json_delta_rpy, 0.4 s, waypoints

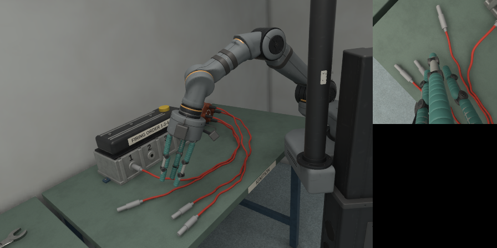R -40 574 99, -16 39 -91, 66 73 20, 35. Base. Camera -711 444 544, 92 8 -38, 4 -99 -13

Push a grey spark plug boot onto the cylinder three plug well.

{"arm": {"position": {"x": -69.1, "y": -63.4, "z": -27.5}, "rotation": {"roll": 4.4, "pitch": 0.7, "yaw": 27.9}}}
